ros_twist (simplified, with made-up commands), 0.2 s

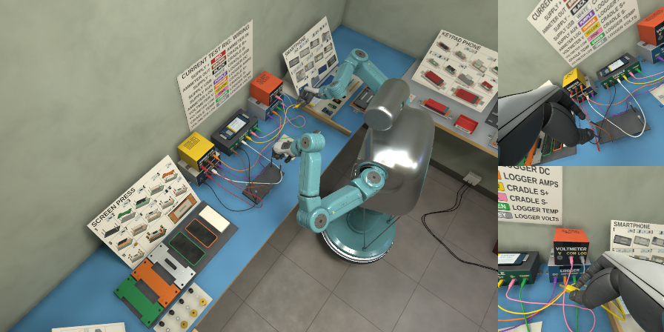R 539 -117 179, 37 40 -84, 73 -68 0, 1, tips 16 35 125, 16 57 126, 7 45 63. L 469 309 305, 1 -3 -100, -100 -7 0, 11, tips 15 -28 125, 15 -66 125, 6 -43 74. Base. Camera 248 1055 1474, 24 -48 -85, -90 -44 -1

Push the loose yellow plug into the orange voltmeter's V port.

right_twist: {linear: {x: 0.046, y: 0.007, z: -0.010}, angular: {x: 0.05, y: -0.05, z: -0.72}}
right_gripper: {position: 0.000}
right_thumb: {thumb_x: 0.000, thumb_y: 0.000, thumb_z: 0.000}
right_index: {index_x: 0.000, index_y: 0.000, index_z: 0.000}
right_middle: {middle_x: 0.000, middle_y: 0.000, middle_z: 0.000}
left_twist: {linear: {x: 0.000, y: 0.000, z: 0.000}, angular: {x: 0.00, y: 0.00, z: 0.00}}
left_gripper: {position: 0.011}
left_thumb: {thumb_x: 0.000, thumb_y: 0.000, thumb_z: 0.000}
left_index: {index_x: 0.000, index_y: 0.000, index_z: 0.000}
left_middle: {middle_x: 0.000, middle_y: 0.000, middle_z: 0.000}
cmd_vel: {linear: {x: 0.000, y: 0.000}, angular: {z: 0.00}}
